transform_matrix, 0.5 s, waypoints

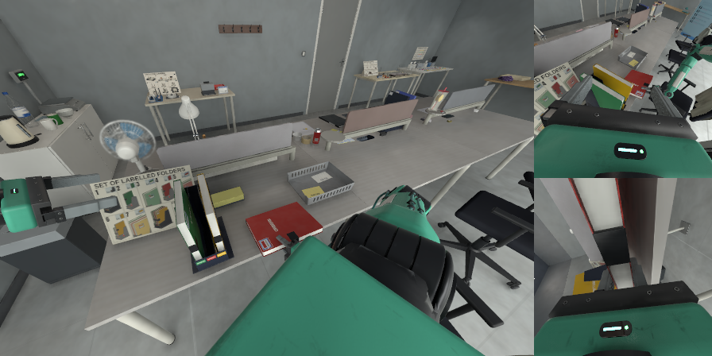R 366 -420 62, 97 -14 -21, -20 10 -98, 28. L 576 -23 520, 4 -93 -36, -100 -5 2, 110. Base. Camera 112 -64 791, 52 -56 -64, -73 -68 0
right matrix: -0.154 -0.195 0.968 0.366 -0.985 0.102 -0.137 -0.420 -0.072 -0.975 -0.208 0.062; gripper: 0.028
left matrix: 0.036 -0.998 0.045 0.576 -0.359 -0.055 -0.932 -0.023 0.932 0.017 -0.361 0.520; gripper: 0.110
base: 0.000 0.000 0.000

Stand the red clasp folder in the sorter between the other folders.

right matrix: -0.082 0.169 0.982 0.453 -0.902 0.406 -0.145 -0.366 -0.423 -0.898 0.119 0.232; gripper: 0.000
left matrix: 0.035 -0.998 0.045 0.576 -0.358 -0.054 -0.932 -0.022 0.933 0.016 -0.359 0.520
